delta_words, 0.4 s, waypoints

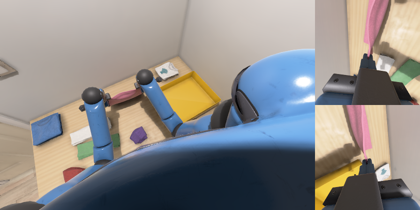R -99 631 443, -19 90 40, -37 -44 82, 3. L -310 631 343, -19 90 39, 39 43 -82, 3. Base. Camera 831, 0 89 45, 100 0 0

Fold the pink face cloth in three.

R right 18 down 40 near 40 tipnear 6 tipright 3 open 2 L right 19 down 39 near 40 tipnear 5 tipright 3 open 2 B500500500
